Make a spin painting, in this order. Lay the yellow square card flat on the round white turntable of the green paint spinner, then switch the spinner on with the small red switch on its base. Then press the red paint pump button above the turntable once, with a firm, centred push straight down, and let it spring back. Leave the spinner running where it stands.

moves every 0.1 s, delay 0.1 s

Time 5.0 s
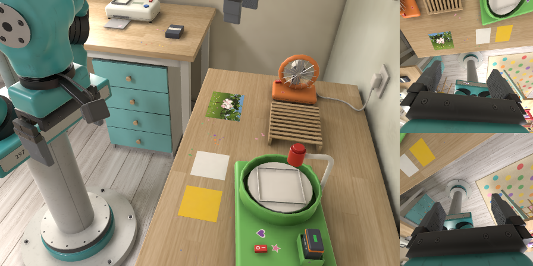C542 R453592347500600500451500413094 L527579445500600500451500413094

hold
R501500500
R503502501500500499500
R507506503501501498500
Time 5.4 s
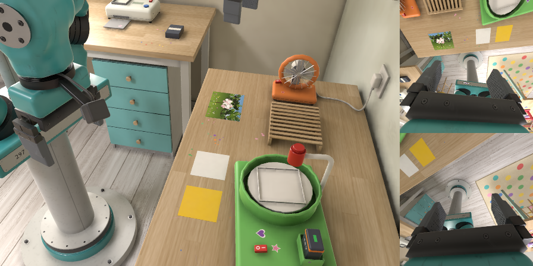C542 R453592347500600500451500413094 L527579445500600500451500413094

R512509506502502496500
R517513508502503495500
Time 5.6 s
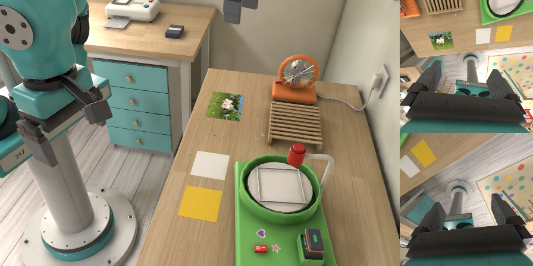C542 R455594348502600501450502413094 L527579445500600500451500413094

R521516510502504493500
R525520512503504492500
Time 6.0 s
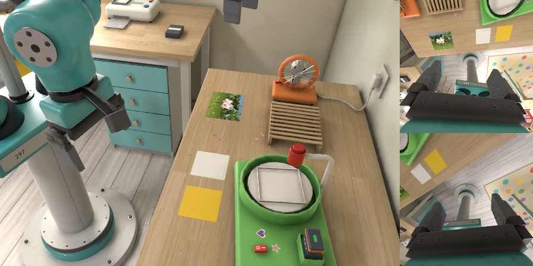C542 R465601352512599505446511416094 L527579445500600500451500413094

R533525518506508489500
R535527519507508488500
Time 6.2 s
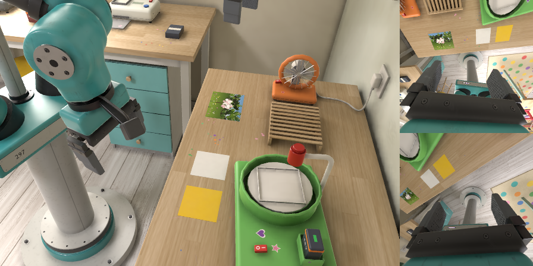C542 R472606356520598508443518420094 L527579445500600500451500413094

R535528520507510487500
R535528520507511487500
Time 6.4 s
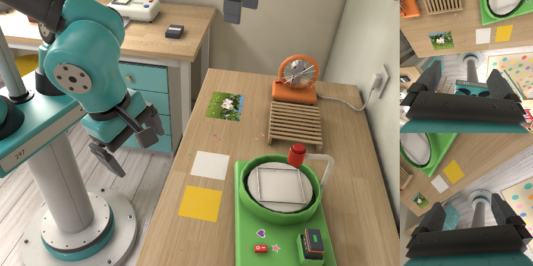C542 R480613361529595512440528425094 L527579445500600500451500413094

R535529521508512487500
R534529520508513487500
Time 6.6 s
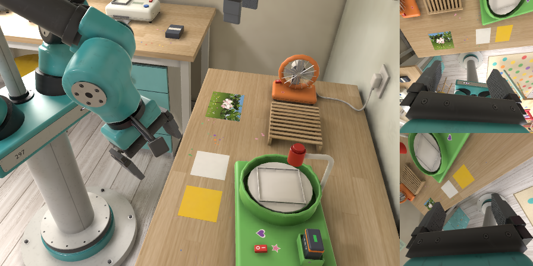C542 R489620366542590514436540435094 L527579445500600500451500413094

R533528520508514486500
R531527519509515486500
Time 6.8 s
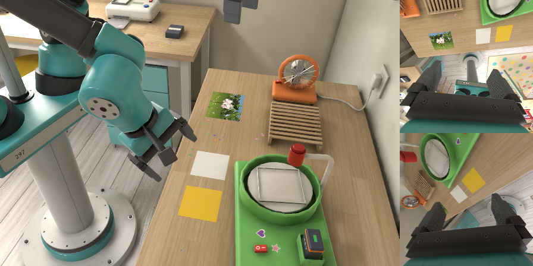C542 R495625370549586515434548442094 L527579445500600500451500413094

R528527516509516487500
R524526514508516488500
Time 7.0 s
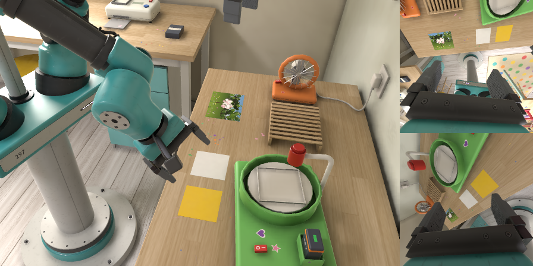C542 R501631374559580514433558453094 L527579445500600500451500413094

R521525512508516488500
R518523510507515489500
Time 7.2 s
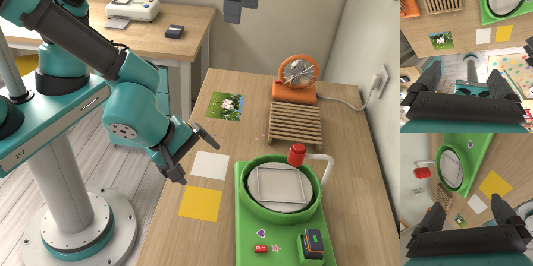C542 R506637377567573511434566465094 L527579445500600500451500413094

R515522509507515489500
R512521507506515489500
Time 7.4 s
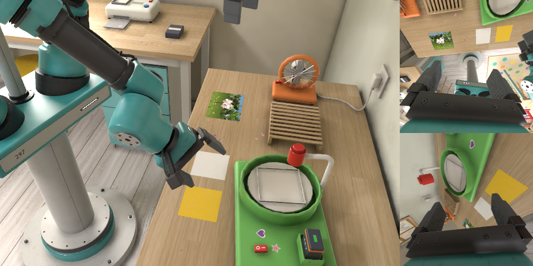C542 R510642379574567507436573476094 L527579445500600500451500413094

R509519505505514490500
R506518504505513492500
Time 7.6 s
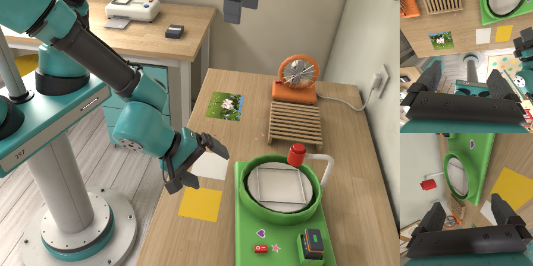C542 R512646380579561501440579487094 L527579445500600500451500413094

R503516503504512493500
R502514501503510493500
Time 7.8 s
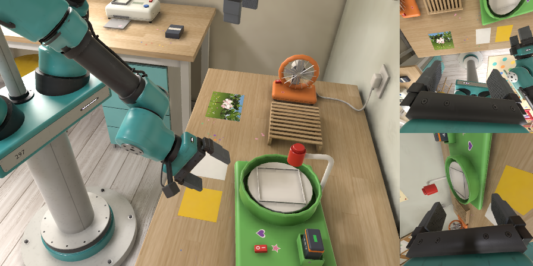C542 R513651381583555494444583497094 L527579445500600500451500413094

R501512501503509493500
R500510501502508495500
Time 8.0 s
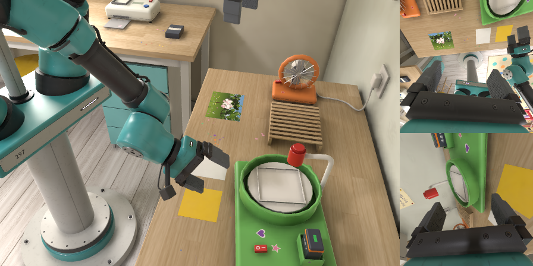C542 R514653381585552491448585501094 L527579445500600500451500413094

R499508501501507496500
R499507500501505497500
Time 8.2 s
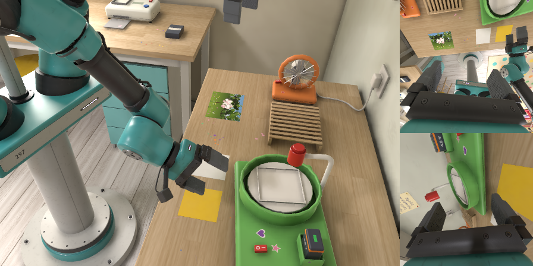C542 R514655381586549486451587506094 L527579445500600500451500413094

R499504500501503498500
R499502500
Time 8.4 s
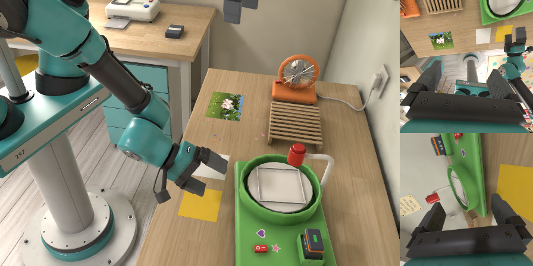C542 R513657381587547484453588508094 L527579445500600500451500413094

R500501500500501499500
hold
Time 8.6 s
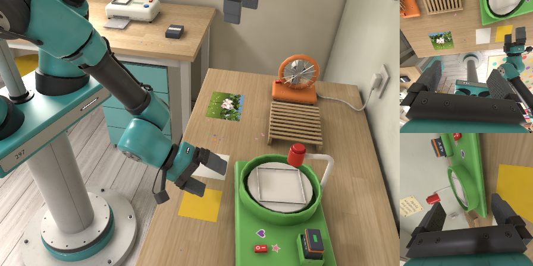C542 R513657381587547484454588509094 L527579445500600500451500413094

R500500500500500500500
hold
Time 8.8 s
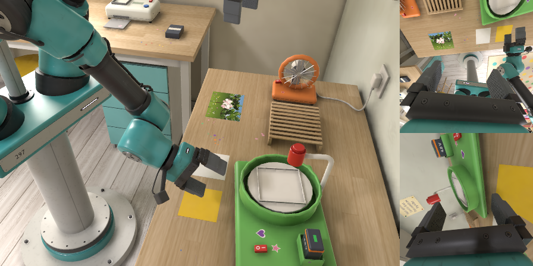C542 R513657381587547483454588509094 L527579445500600500451500413094

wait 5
R501509500
R502519499
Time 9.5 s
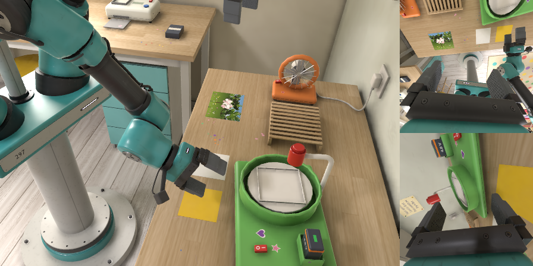C542 R513658381587547483454588509094 L527579445500600500451500413094

R503524499500501500500
R502522499
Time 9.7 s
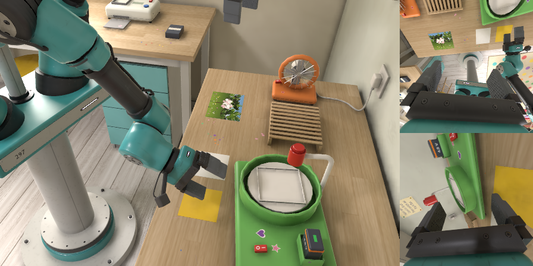C542 R514662381587547483454588509094 L527579445500600500451500413094

R501519499
R499513499
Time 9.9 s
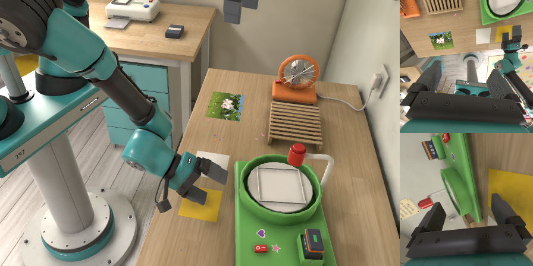C542 R514668381587547483454588509094 L527579445500600500451500413094

R494508502
R488505503
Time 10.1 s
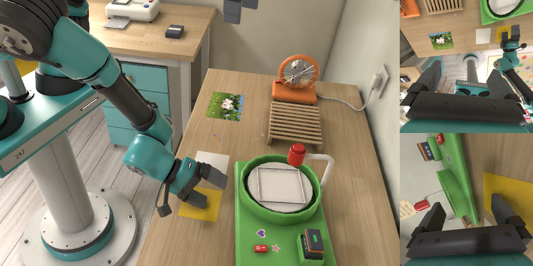C542 R514669381587547482454588509093 L527579445500600500451500413094

R481505505
R475504506
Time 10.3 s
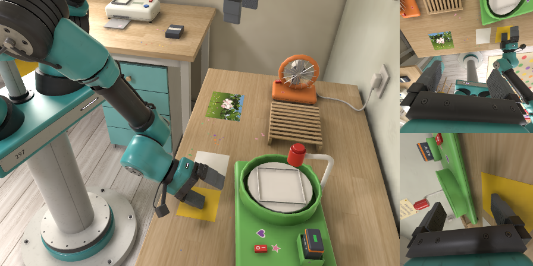C542 R511669381587546482455589509091 L527579445500600500451500413094

R473504506
R473504506
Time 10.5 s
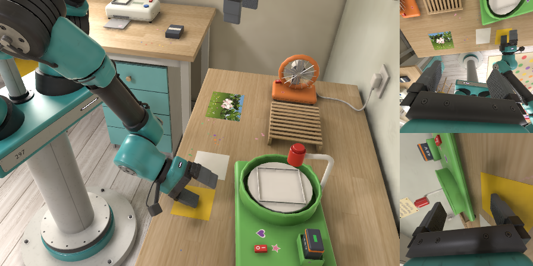C542 R506669383587546482455589509091 L527579445500600500451500413094

R473504506
R473504506
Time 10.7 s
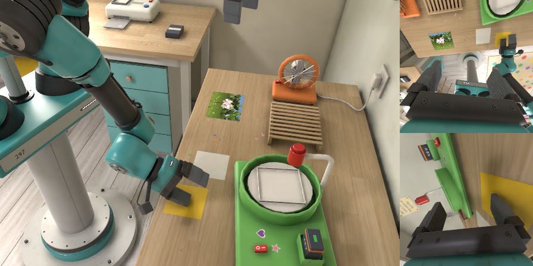C542 R501669384587546482455589509091 L527579445500600500451500413094

R476504505
R479504505
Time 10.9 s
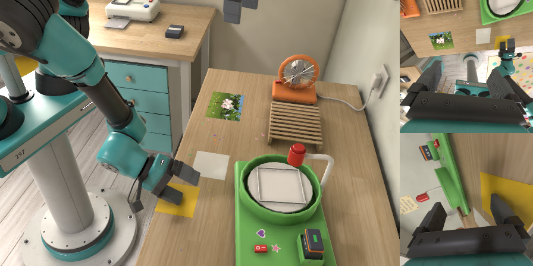C542 R496669385587546482455589509091 L527579445500600500451500413094

R486504504
R493504502
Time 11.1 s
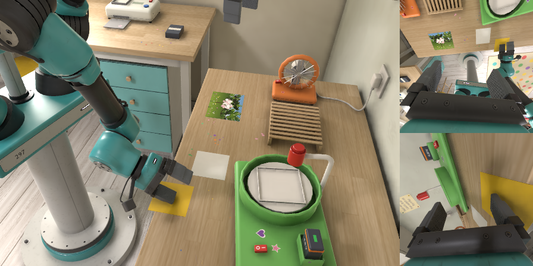C542 R492669385587546482455589509091 L527579445500600500451500413094

hold
hold
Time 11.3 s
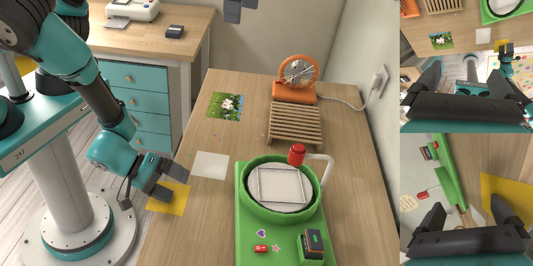C542 R491669386587546482455589509091 L527579445500600500451500413094

hold
R497497501
R494491502500500501500
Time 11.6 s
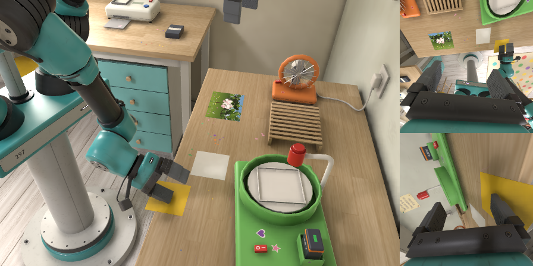C542 R491669386587546482455589509094 L527579445500600500451500413094

R485491504500500499500
R474494506499500497500
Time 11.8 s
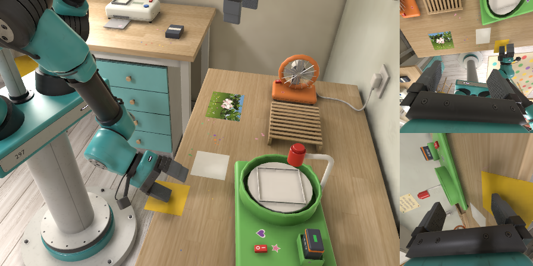C542 R488667386587546482455589509094 L527579445500600500451500413094

R466497507499501495500
R464500508499501494500
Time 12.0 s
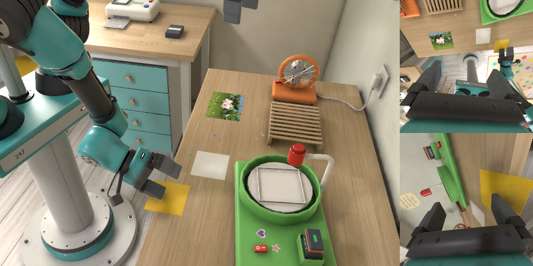C542 R483666387588543482458590509094 L527579445500600500451500413094

R470507507499500494500
R480513505499500494500
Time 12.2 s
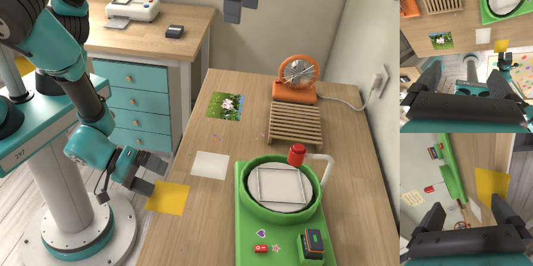C542 R474667389590538481463592508094 L527579445500600500451500413094

R490519502499500494500
R498521500499500495500
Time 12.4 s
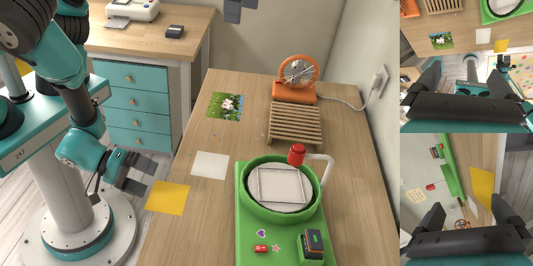C542 R471671390592534481467594507094 L527579445500600500451500413094

R506515498499500497500
R512507498499500498500
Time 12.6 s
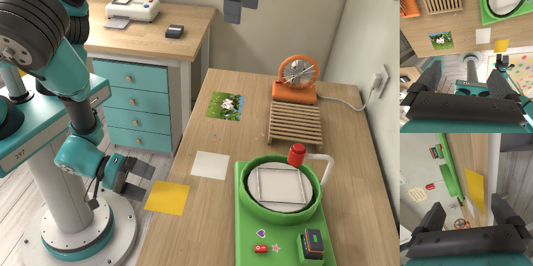C542 R472674390593532481469595507094 L527579445500600500451500413094

R514502497
R513500497
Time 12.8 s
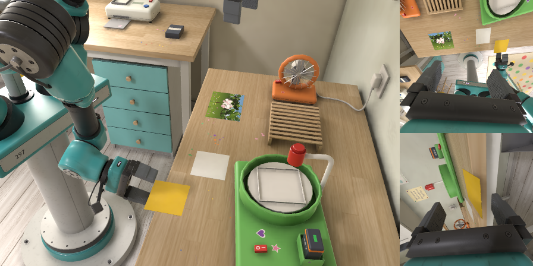C542 R475675389593531480470595506094 L527579445500600500451500413094

R508499498
hold
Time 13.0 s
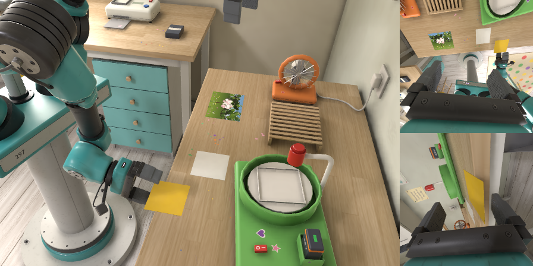C542 R477675389593531480470595506094 L527579445500600500451500413094

hold
hold
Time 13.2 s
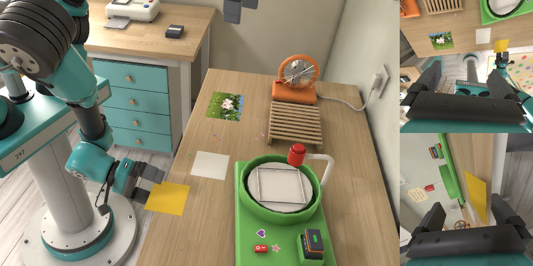C542 R477675389593531480470595506094 L527579445500600500451500413094

hold
R500500500500500500460
R500500500500500500460
R500500500500500500460
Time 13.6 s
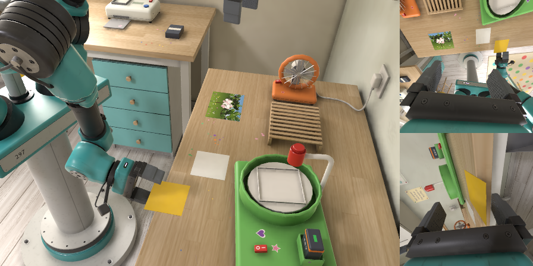C542 R477675389593531480470595506083 L527579445500600500451500413094

R500500500500500500460
R500500500500500500460
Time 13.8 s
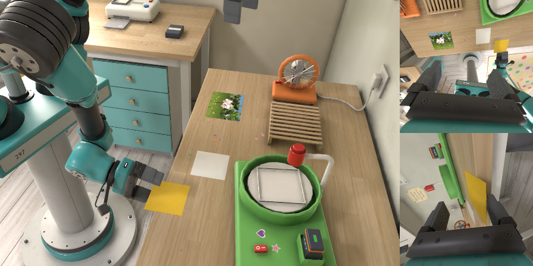C542 R477675389593531480470595506069 L527579445500600500451500413094

R500500500500500500460
R500500500500500500460
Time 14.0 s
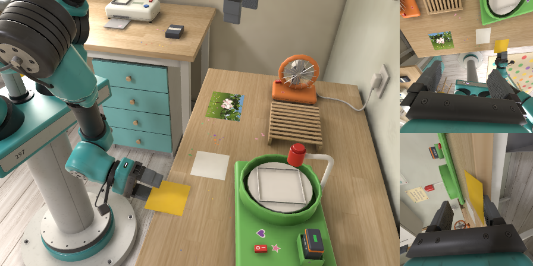C542 R477675389593531480470595506047 L527579445500600500451500413094

R500500500500500500460
R500500500500500500462
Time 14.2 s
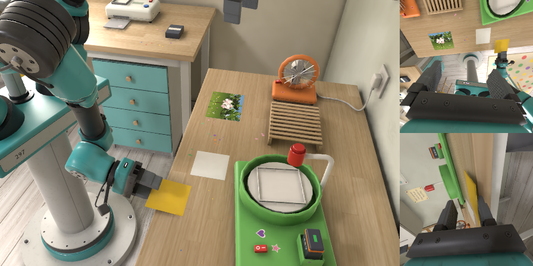C542 R477675389593531480470595506033 L527579445500600500451500413094

hold
hold
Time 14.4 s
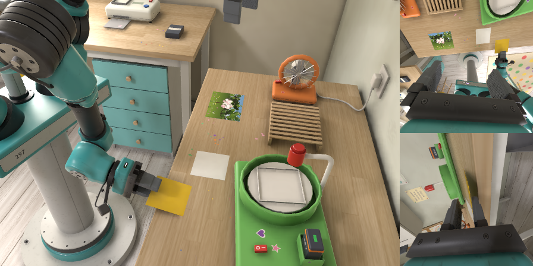C542 R477675389593531480470595506011 L527579445500600500451500413094

hold
hold
